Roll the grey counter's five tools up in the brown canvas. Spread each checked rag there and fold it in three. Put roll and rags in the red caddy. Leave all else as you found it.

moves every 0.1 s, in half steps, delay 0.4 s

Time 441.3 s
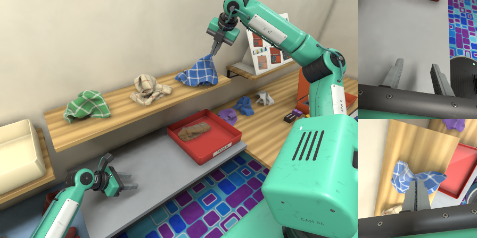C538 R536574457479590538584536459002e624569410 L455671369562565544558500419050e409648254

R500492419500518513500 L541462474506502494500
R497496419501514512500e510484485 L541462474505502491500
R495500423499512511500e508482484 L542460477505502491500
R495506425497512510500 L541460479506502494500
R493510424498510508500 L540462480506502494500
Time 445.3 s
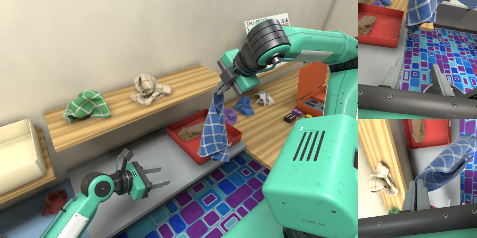C538 R531578385470582549548557433002e630553395 L488639353576544548554500416050e408643246

hold
hold
hold
hold
hold
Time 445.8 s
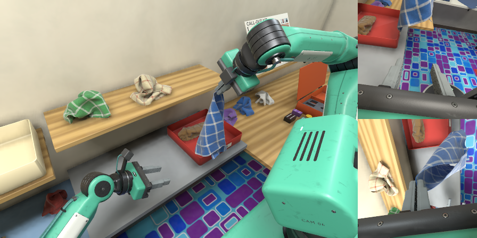C538 R531578385470582549548557433002e630553395 L488639353576544548554500416050e408643246

hold
hold
hold
hold
hold
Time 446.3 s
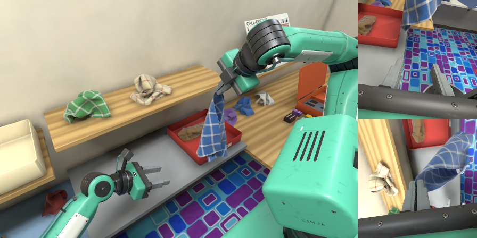C538 R531578385470582549548557433002e630553395 L488639353576544548554500416050e408643246

hold
hold
hold
hold
hold
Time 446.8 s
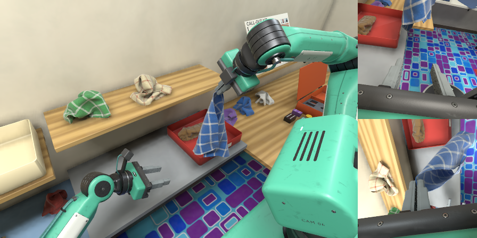C538 R531578385470582549548557433002e630553395 L488639353576544548554500416050e408643246

hold
hold
hold
hold
hold
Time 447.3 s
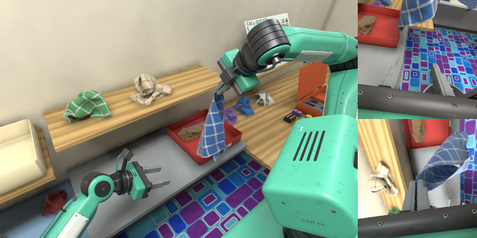C538 R531578385470582549548557433002e630553395 L488639353576544548554500416050e408643246

hold
hold
hold
hold
hold
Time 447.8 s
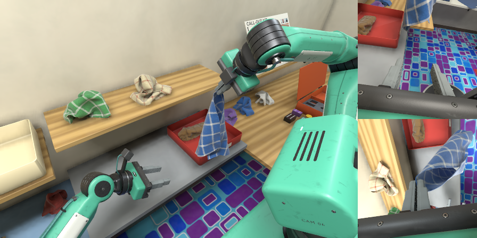C538 R531578385470582549548557433002e630553395 L488639353576544548554500416050e408643246

hold
hold
hold
hold
hold
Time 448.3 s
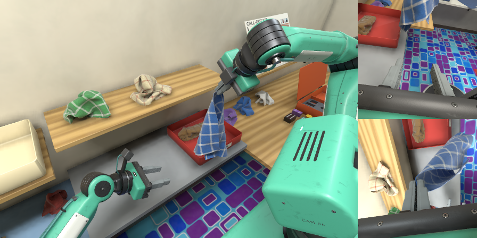C538 R531578385470582549548557433002e630553395 L488639353576544548554500416050e408643246

hold
hold
hold
hold
hold
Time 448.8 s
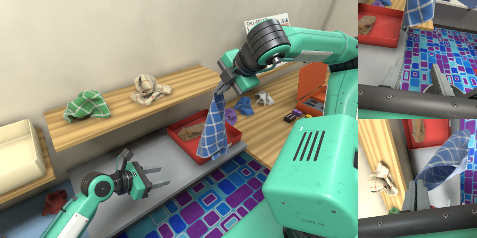C538 R531578385470582549548557433002e630553395 L488639353576544548554500416050e408643246

hold
hold
hold
hold
hold
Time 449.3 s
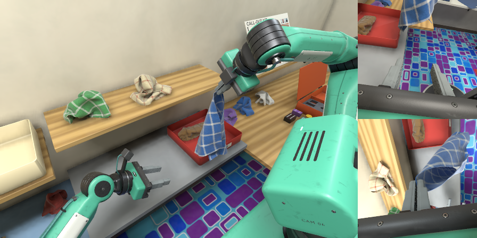C538 R531578385470582549548557433002e630553395 L488639353576544548554500416050e408643246

hold
hold
hold
hold
hold
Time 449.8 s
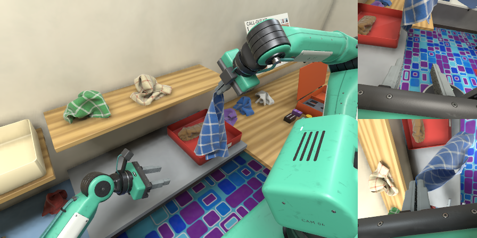C538 R531578385470582549548557433002e630553395 L488639353576544548554500416050e408643246

hold
hold
hold
hold
hold
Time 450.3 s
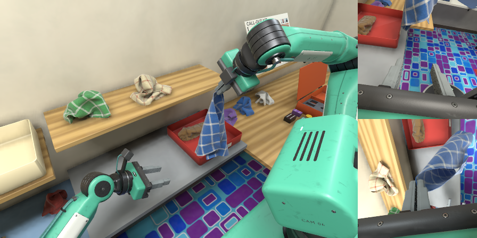C538 R531578385470582549548557433002e630553395 L488639353576544548554500416050e408643246

hold
hold
hold
hold
hold
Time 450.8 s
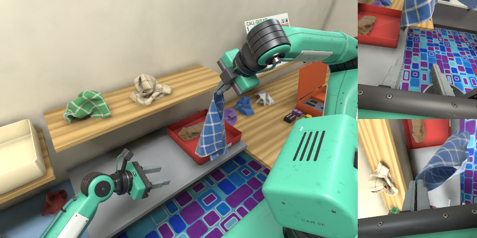C538 R531578385470582549548557433002e630553395 L488639353576544548554500416050e408643246

hold
hold
hold
hold
hold
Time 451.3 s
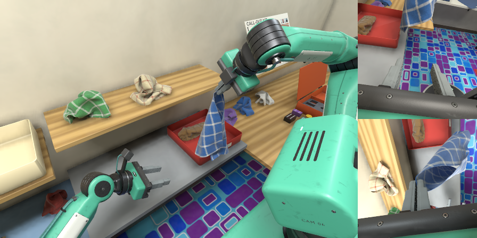C538 R531578385470582549548557433002e630553395 L488639353576544548554500416050e408643246

R502498496499502502500
hold
R503500499
R504500500498502499500
R505502498496504500500 L504500500
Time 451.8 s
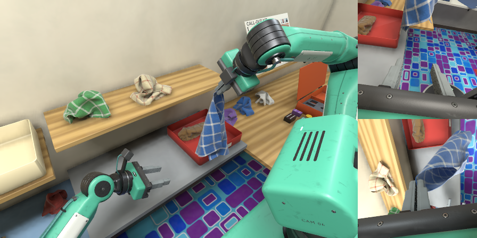C538 R531578385470582549547557433002e630553395 L488639353576544548554500416050e408643246

R504502497496504500500
R504504497496506500500
R505504496493508501500 L503498499
R506504497491510500500
R508506497491512500500 L504500500
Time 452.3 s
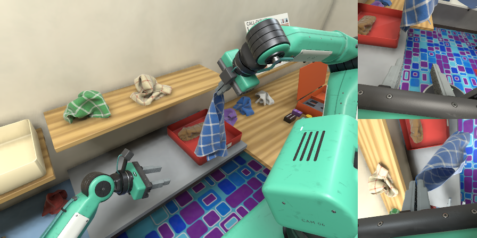C538 R531578385471583547545555430002e629553395 L488640353576544548554500416050e408643246

R509510496488514501500
R509510496486516501500 L504500500
R509510496484518501500
R509512496484520501500 L504500502
R510514494484520501500e498498499 L505500503
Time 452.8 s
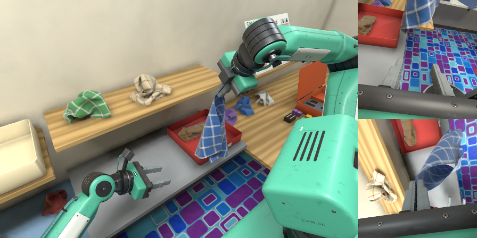C538 R532580384475587543539550423002e629553395 L488640353576544548554500416050e408643247

R510512494484520501500e499498497 L506500501
R510510494484522501500 L507500499
R510512494484526501500 L506500501
R509512496484526501500 L505500503
R509512496485526499500 L505502503501498498500
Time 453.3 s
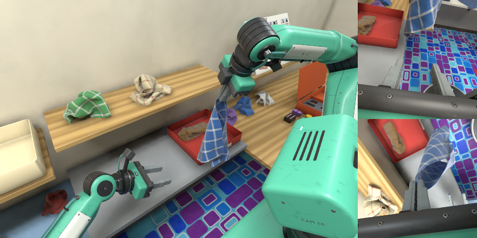C538 R534584383483593533522536409002e629553396 L489640354576544548554500416050e408643248

R510510494485528499500 L507502504
R510510494487528500500 L508502502
R510510494487528500500 L508502502
R509508496487530500500e501496494 L507502504
R507508495489530499500 L509502505
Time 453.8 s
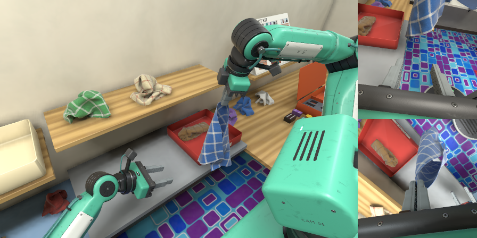C538 R536588382490597522498521402002e628554396 L490641355576543549554500416050e408644248

R507506495491528500500 L510502503
R507506495491530500500 L510502503503500499500
R509506496489530499500 L509502505
R507506495489530499500 L509504505
R507506495491532500500 L511504506500498500500
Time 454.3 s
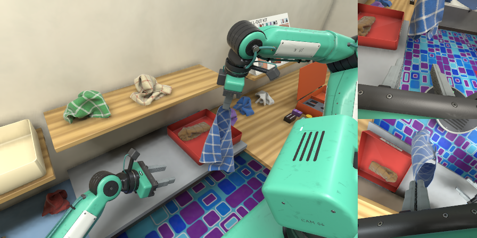C538 R538590381496599513470511405002e629553395 L492642356576543549554500416050e408645251

R507504495491530500500 L511504506
R507504495492530498500e502492492 L511502506501500498500
R506502497494532499500 L511504506
R505502496496530500500 L510504503
R505502496494530499500 L512504504
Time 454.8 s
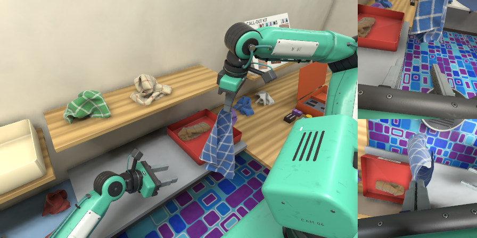C538 R539592380499600504444503417002e630553394 L494643358576542550555500416050e408646253

R505500496494528499500 L511502506500498500500
R504500497498518499500
L503500499
hold
hold
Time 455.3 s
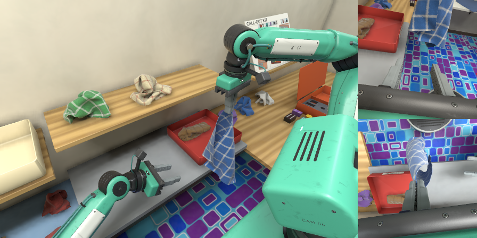C538 R540593379501600498424499435002e631551392 L497645359576541550555500416050e408647255

hold
R503498499
R502498501
hold
hold
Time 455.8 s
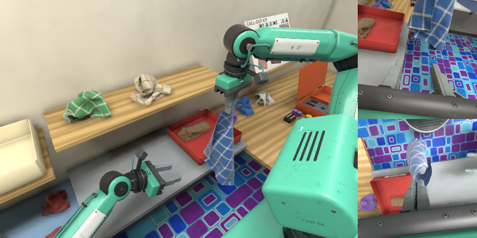C538 R540593379501600498421500439002e631551392 L497645360576541550555500417050e408647255

hold
hold
R504498497497514501500 L505498503503500499500
R506500497496528500500 L509500505
R506500497494532499500 L512504504501500498500
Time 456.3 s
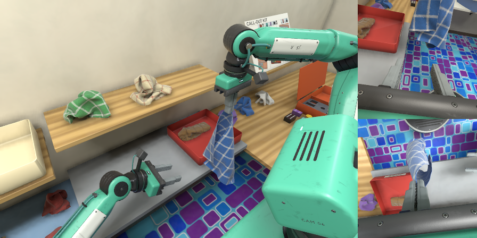C538 R540593380501600498421500439002e631551392 L497645360576541550555500417050e408647255

R505498496496532500500e497508510 L512504504
R503498495496532498500 L511504506
R504500497496532498500 L508502506
R503498495496532500500e502506505 L509502505501500498500
R503498495496530500500e501514516 L510502503
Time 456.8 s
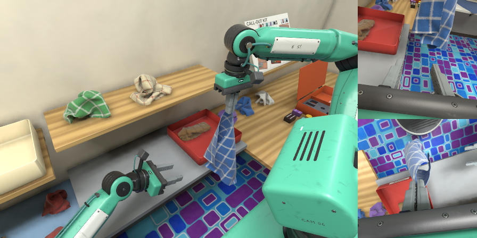C538 R541594379501600494410498456002e632550391 L499646361577539551555500417050e409648256

R504500497496530500500 L510504503
R504500497496532500500 L507502504500498500500
R503498495496532500500e503508506 L508502502
R503496495495532502500e502516517 L508502502
R501498498493532501500 L505502503
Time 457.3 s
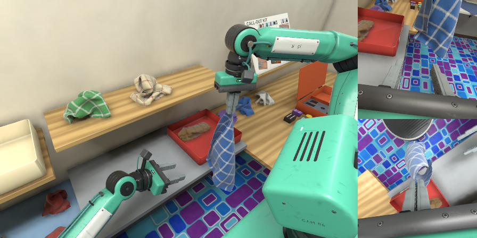C538 R541594378499599490401498488002e633552393 L501647363577538551555500417050e409650259

R502500496493530501500 L505500503
R503498495495530502500e508510506 L506500501503500499500
R503498495495530502500e506518514 L504500500
R501498498495530502500 L504502500
R501498498495528502500 L505502503
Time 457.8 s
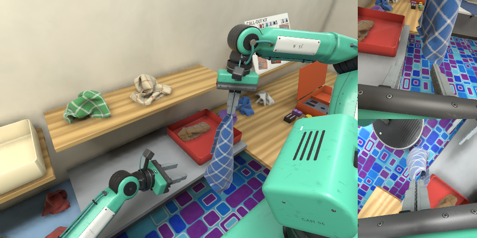C538 R541594378495599485402498518002e635554394 L502648364577538552556500417050e409650261

R502498496495526502500
R502498496496524503500e507510508 L505500498
R502498496496524503500e504518518
R501500498495522502500 L504500502
R501500498495518502500
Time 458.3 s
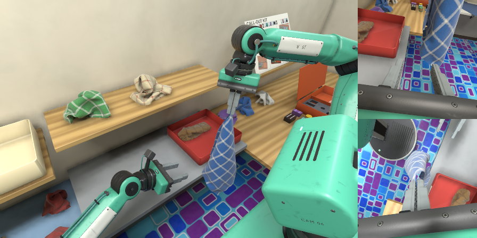C538 R541593377490598482409498542002e637556395 L503648364577537552556501417050e410651262

R502498496497516501500 L503498499
R502498496499514502500
R501498498499510502500 L503500499
R503498499497508501500
R501498498498506499500
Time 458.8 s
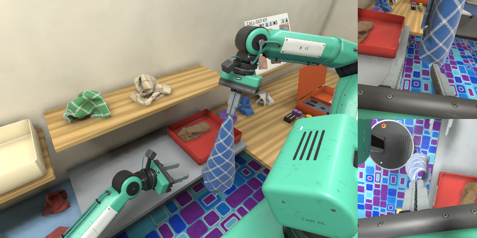C538 R541594377485597481421500561002e640558396 L504649365577537552556501417050e410651262

R501498498500504500500
R502498496500504500500
L503498499
R501498498500502500500
hold
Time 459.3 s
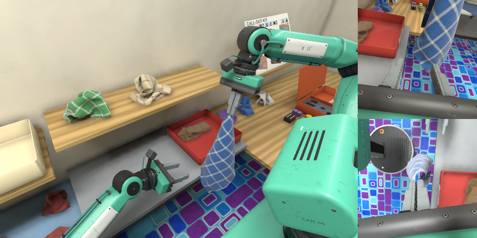C538 R541593377483597481425500567002e641558396 L504649365577537552556501417050e410651263

hold
hold
hold
hold
hold
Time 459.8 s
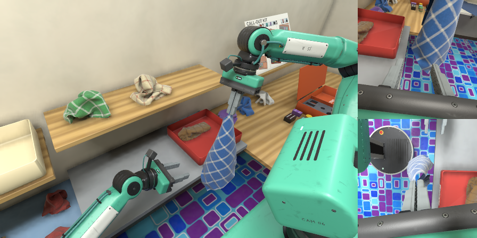C538 R541593377482597481427500568002e641558395 L504649365577537552556501417050e410651263

hold
L502500496
R502500496
hold
hold
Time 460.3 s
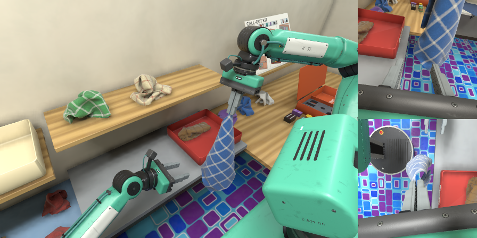C538 R541593377482597481427500568002e641558395 L504649365577537552556501417050e410651263

R501498498
hold
hold
hold
hold
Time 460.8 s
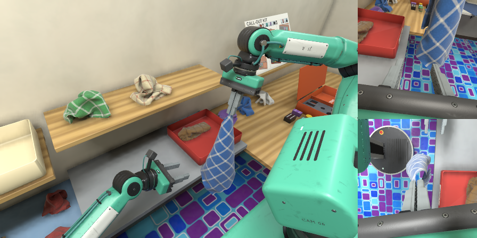C538 R541593377482597481427500568002e641558395 L504649365577537552556501417050e410651263

hold
hold
hold
hold
hold
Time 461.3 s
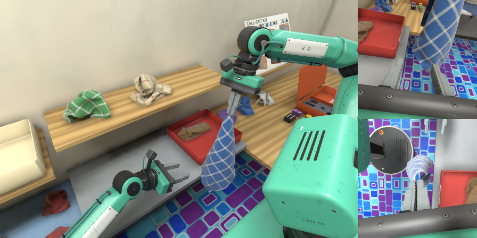C538 R541593377482597481427500568002e641558395 L504649365577537552556501417050e410651263

hold
hold
hold
hold
hold
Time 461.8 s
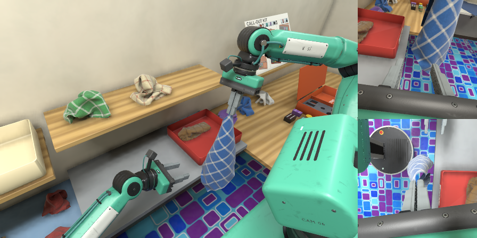C538 R541593377482597481427500568002e641558395 L504649365577537552556501417050e410651263

hold
hold
hold
hold
hold
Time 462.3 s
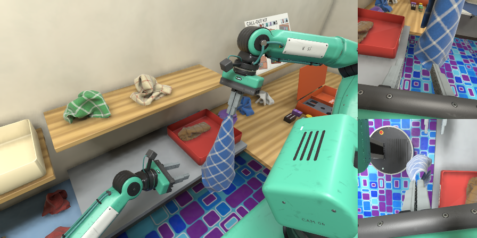C538 R541593377482597481427500568002e641558395 L504649365577537552556501417050e410651263

hold
hold
hold
hold
hold
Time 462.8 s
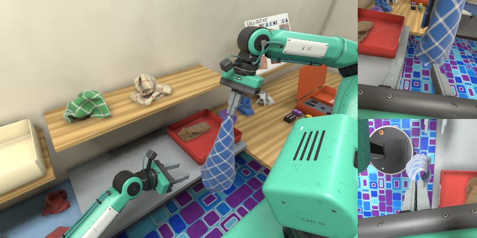C538 R541593377482597481427500568002e641558395 L504649365577537552556501417050e410651263

hold
hold
hold
hold
hold
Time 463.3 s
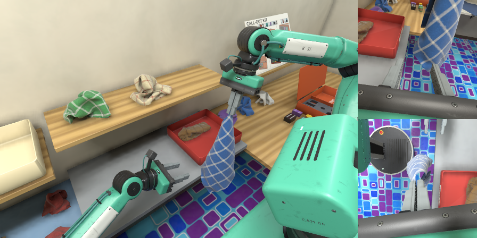C538 R541593377482597481427500568002e641558395 L504649365577537552556501417050e410651263

hold
hold
hold
hold
hold
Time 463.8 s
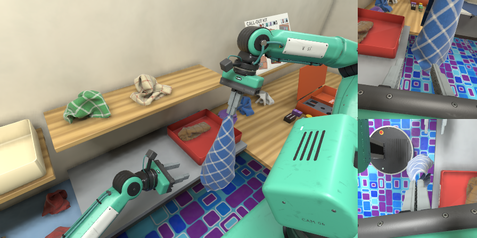C538 R541593377482597481427500568002e641558395 L504649365577537552556501417050e410651263

hold
hold
hold
hold
hold
hold
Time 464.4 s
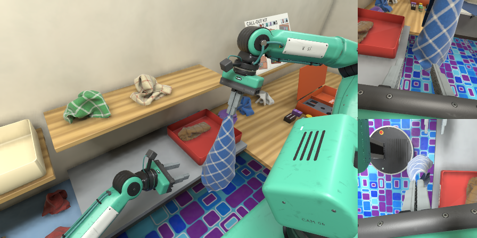C538 R541593377482597481427500568002e641558395 L504649365577537552556501417050e410651263

hold
hold
hold
hold
hold
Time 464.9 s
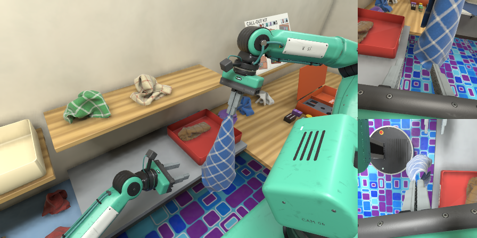C538 R541593377482597481427500568002e641558395 L504649365577537552556501417050e410651263

hold
hold
hold
hold
hold
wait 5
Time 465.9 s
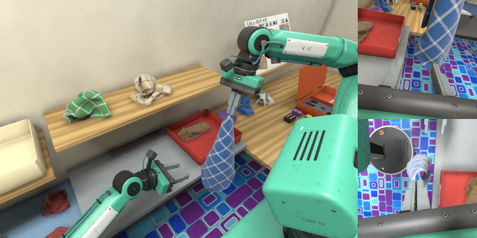C538 R541593377482597481427500568002e641558395 L504649365577537552556501417050e410651263

hold
hold
hold
hold
hold
